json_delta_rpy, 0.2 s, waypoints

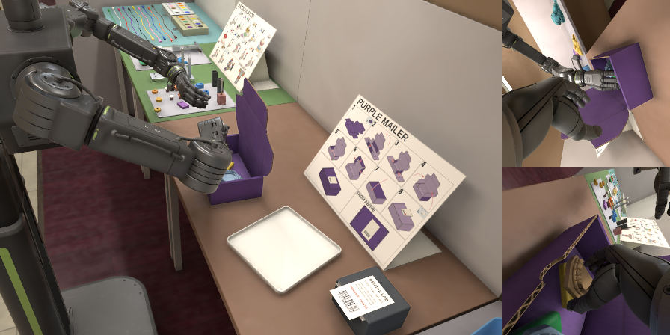R 501 70 35, 35 -4 -93, 8 100 -1, 62, tips 13 2 105, 17 76 105, 3 76 105, -11 77 102, -22 75 91. L 497 217 170, 81 -48 -35, 51 86 0, 44, tips 13 -11 105, 18 -67 105, 3 -68 106, -11 -69 102, -23 -69 92. Base. Camera 134 -950 807, 34 73 -59, 92 -38 6

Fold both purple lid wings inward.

{"right": {"position": {"x": -0.1, "y": -0.3, "z": 19.6}, "grip": 0.78, "thumb": {"thumb_x": 0.1, "thumb_y": -0.7, "thumb_z": 0.0}, "index": {"index_x": 0.0, "index_y": 0.2, "index_z": 0.0}, "middle": {"middle_x": 0.0, "middle_y": 0.2, "middle_z": 0.0}, "ring": {"ring_x": 0.0, "ring_y": 0.2, "ring_z": 0.0}, "little": {"little_x": -1.3, "little_y": 2.3, "little_z": -0.6}}, "left": {"position": {"x": 1.3, "y": -2.3, "z": 0.3}, "rotation": {"roll": 0.1, "pitch": 0.0, "yaw": 0.0}, "thumb": {"thumb_x": 0.1, "thumb_y": 0.3, "thumb_z": 0.0}, "middle": {"middle_x": 0.0, "middle_y": -0.7, "middle_z": -0.1}, "ring": {"ring_x": 0.0, "ring_y": 0.2, "ring_z": 0.0}, "little": {"little_x": -0.1, "little_y": 0.3, "little_z": 0.4}}, "base": {"forward": -0.2, "left": 0.4, "turn_left": 0.0}}
